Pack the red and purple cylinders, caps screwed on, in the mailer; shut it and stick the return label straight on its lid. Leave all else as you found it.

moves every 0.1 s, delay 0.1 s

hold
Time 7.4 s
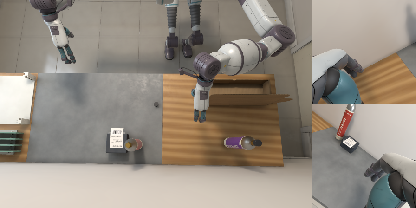C579 R388738366500600500510500401119t521486652i530630654m506630655e383759474 L546741292499600499490501599119t522514652i530370654m506370654e643724367

hold
Li501500500m501500500
Li503500500m502500500
Lm503500500
Li503499500
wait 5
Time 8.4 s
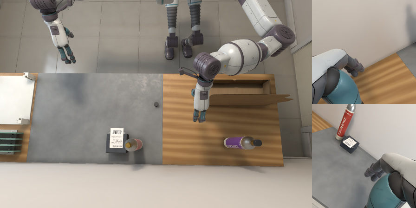C579 R388738366500600500510500401119t521486652i530630654m506630655e383759474 L546741292499600499490501599119t522514652i534370653m509370654e643724367

Ri501500500m501500500
Ri503500500m502500500
Rm503500500
Ri503501500
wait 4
B502497500
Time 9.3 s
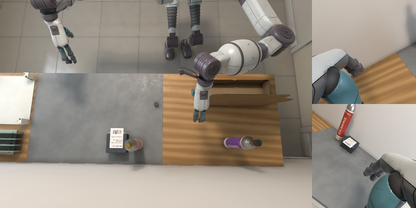C579 R388738366500600500510500401119t521486652i534630654m509630655e383759474 L546741292499600499490501599119t522514652i534370653m509370654e643724367

B505490500
B510482500
B513475500
B514473500
B512477500
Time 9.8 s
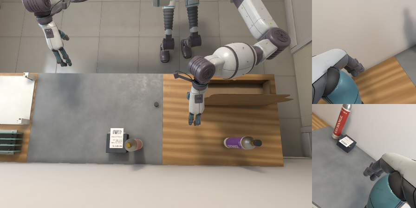C579 R379738360500600500510500401119t521486652i534630654m509630655e374759468 L537742286499600499490501599119t522514652i534370653m509370654e634724361

B509485500
B504494500
hold
hold
hold
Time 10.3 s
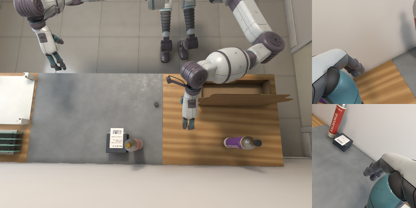C579 R376737358500600500510500401119t521486652i534630654m509630655e370759465 L534741283499600499490501599119t522514652i534370653m509370654e630724358

hold
hold
hold
hold
Rt500502501i500498501m500498500 L506498500500499502500t500498501i500502501m500502500
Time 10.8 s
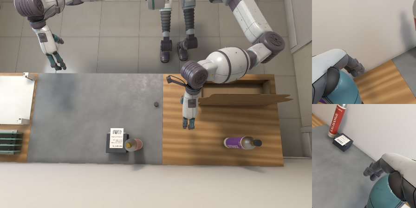C579 R375738358500600500510500401119t521486652i534630654m509630655e370759465 L534741283499600499490501599119t522514652i534370653m509370654e630724358

Rt500505501i500494501m500494500 L513497499499498503500t500495501i500506501m500506500
Rt500508501i500491501m500491500 L525495497498497506500t500492501i500509501m500509500
Rt500511501i500491500m500490500 L535493496498495508500t500489501i500509500m500510500
Rt500512501i500493499m500489500 L544490496497494511500t500488501i500507499m500511500e540510515
Ri500493499m500489500 L549488497496493512500i500507499m500510500e546511520
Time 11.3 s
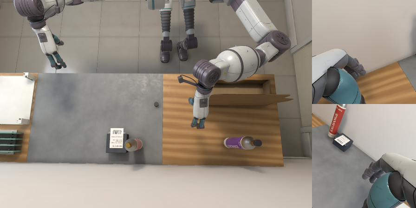C579 R375738358500600500510500401100t521498654i534617655m509618654e370759465 L547738282488599495483503598100t522502654i534382655m509382654e644728363

Rt500504499i500492500m500489500 L552488498496493513500i500503500m500505500e547512523
Rt500501498i500490500m500489500 L552488498497493513500t499499498i500504500m500503500
Rt500504499i500490500m500489500 L552488498496493513500t500502500m500503500
Rt500508500i500489500m500489500 L552489497496493513500t500489501i500509500m500509499
Rt500510500i500489500m500489500 L552490496496493513500t500499500i500501500m500501500e538515528
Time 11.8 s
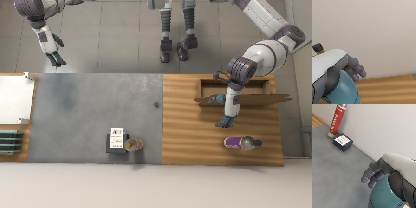C579 R375738358500600500510500401075t522506653i534603655m509601655e370759466 L574731280466593484469505595086t521497654i534389655m509391654e667736376

Rt500511500i500489500m500489500 L552491495495492514500t500500499m500498500e536514529
Rt500510500i500490500m500495500 L552493492495492514500t500503499i500499500m500498500e533517529
Rt500510500i500495500m500495500 L550495489495493514500i500499499m500498500e529519528
Rt500510500i500496500 L548498484494493515500i500499500e524519525
Rt500502499i500497499m500497499 L546501480494493515500e519520521
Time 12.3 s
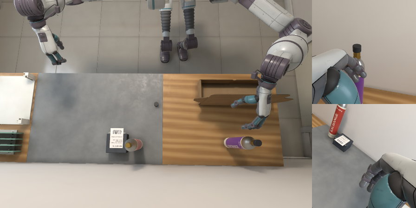C579 R375738358500600500510500401048t522522654i534591655m509590655e370759465 L600727275447579470456504590085t522495654i534390654m509389654e683745391

Rt501513498i499491498m500492498 L542506474494493515500e514521517
Rt500501500i500499500m501500500 L537508469493493514500
Rt500502500i500500501m500500501 L529511468494494513500
Rt499498501i501505501m500504501 L522511471495495511500
L514509478496496508500
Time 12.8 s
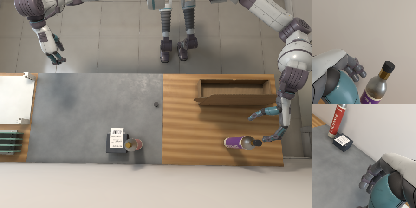C579 R375738358500600500510500401041t522526653i533588655m509588654e370760465 L618730260434561457446501584086t522495653i534388655m509389654e686755395

L508506485497497505500
L503503493
hold
hold
L500500500
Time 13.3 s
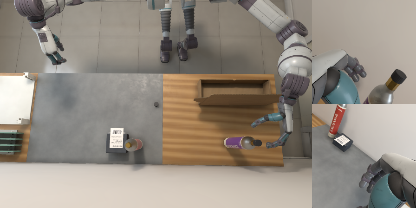C579 R375738358500600500510500401042t521527653i534590655m509589654e370759465 L620731256432557454444501583086t522495653i534388655m509389654e685757395

L499501499t500499500i500501500m500502500
L496504497t500496500i500504500m500505500
L492508494
L486513490t500496500i500504500m500505500e493503493
L481517487t500496500i500504500m500505500e491506492
L480518486i500504500m500505500e489507490
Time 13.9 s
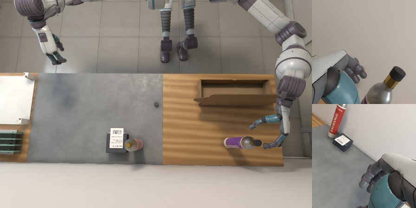C579 R375738358500600500510500401042t521527653i534590655m509589654e370759465 L616735253432557454444500583077t522491653i534393655m509394654e682759392

L480517487t500496500i500504500m500505500
L483514490t500496500i500504500m500505500
L488510492499499500500i500504500m500505500
L494505496t500496500i500505500m500505500
Lt500496500i500505500m500505500
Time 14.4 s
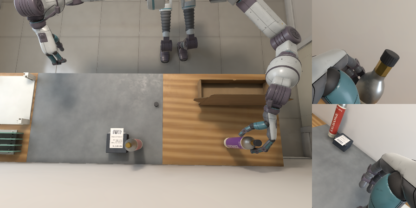C579 R375738358500600500510500401042t521527653i534590655m509589654e370759465 L607743247432557453444501583065t522486653i534399655m509402654e678762387

L501499500500500500500i500505500m501500500
Lt500496500i500505500m500499500
Lt499496500i500505500
Lt499500500i500506500
Lt501488499i499506499m500506499
Lt502473495i499513497m500513497
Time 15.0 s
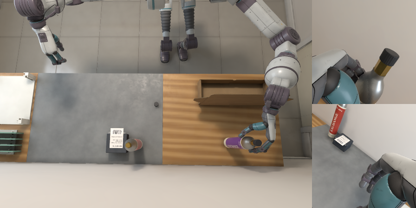C579 R375738358500600500510500401042t521527653i534590655m509589654e370759465 L607743247432557453444501583057t521482654i534406655m509404654e678762387

Lt503461490i498518496m500518495
hold
L500497500t503462490i498521496m499519495
L500492500
L502484501500501500500
L504474504500501501500
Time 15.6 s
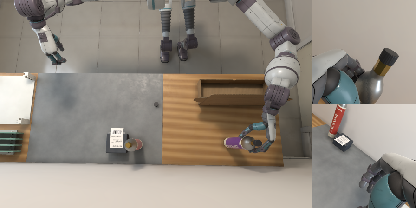C579 R375738357500600500510500401042t521527653i534590655m509589654e370759465 L607742246432557454444500583053t520479653i533407655m509405654e677761387

L508465508500502501500e504483501
L512459512501504501500e506478502
L517453517501505501500t507462490e508477504
L520453520501505501500e510480508
L520452523501504501500
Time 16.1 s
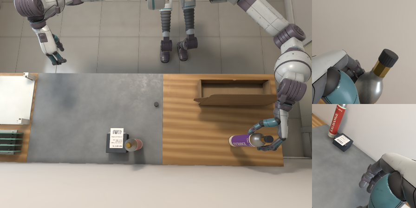C579 R375738358500600500510500401042t521527653i534590655m509589654e370759465 L613723252429557458449498586053t520479653i533407655m509405654e681751389

L519453525501504501500
L519454526501504501500
L519455527500505501500
L519455528500505501500e509480510
L520456529500504501500e510479512
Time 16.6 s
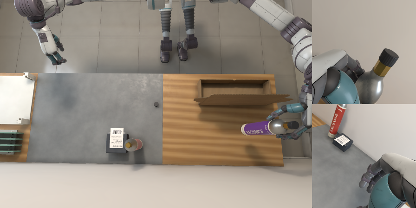C579 R375738358500600500510500401042t521527653i534590655m509589654e370759465 L623700266425556465456497590053t520479653i533407655m509406654e685742393

L520456530500504500500
L520458531500505500500
L520460531500505500500
L521461533500505501500
L522463535500505500500
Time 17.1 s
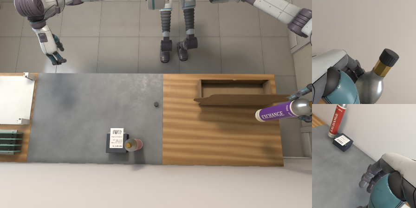C579 R375738358500600500510500401042t521527653i534590655m509589654e370759465 L633679282422555471463497593053t520479653i533407655m509406654e689733398

L524466537500506500500t507462490
L525471539500507500500e510487516
L525478540500507500500
L526488540500508500500
L525500539499509500500
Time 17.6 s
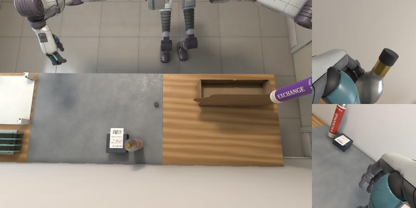C579 R375738358500600500510500401042t521527653i534590655m509589654e370760465 L645665302419555479473497596053t521480653i533407655m509406654e694728407

L523516535499509500500
L520528531500509500500
L516538525500509500500e518525532
L512545519500508499500
L509550513500507499500
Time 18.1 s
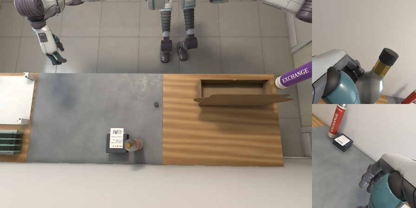C579 R375738358500600500510500401042t521527653i534590655m509589654e370759465 L655677319417556490488500599053t522480653i533407655m508406654e704740423

L506553509500506500500
L504554506500505500500
L503553504500505499500
L502547503500504499500e507514526
L502539502500503500500e506509523
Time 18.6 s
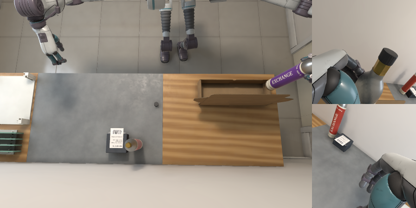C579 R375738358500600500510500401042t521527653i534590655m509589654e370759465 L658705323418557498498501600053t522480653i533407655m508406654e709752438

L501528502500503500500
L500518501
L500507500
hold
hold
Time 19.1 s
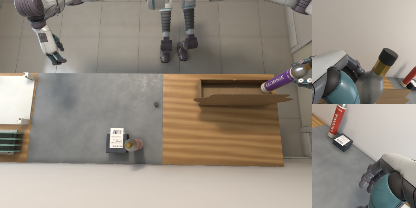C579 R375738358500600500510500401042t521527653i534590655m509589654e370759465 L658717324418557500501501600053t522480653i533407655m508406654e710754443

hold
hold
L500498501
hold
hold
hold
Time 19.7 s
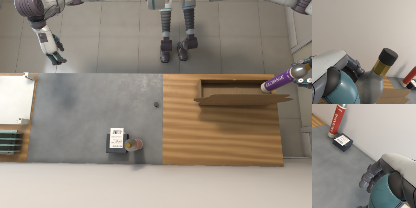C579 R375738358500600500510500401042t521527653i534590655m509589654e370759465 L658717324418557500501501600053t522480653i533407655m508406654e710754443

L501502500
L503508499
L504517498
L504525498
L502531499
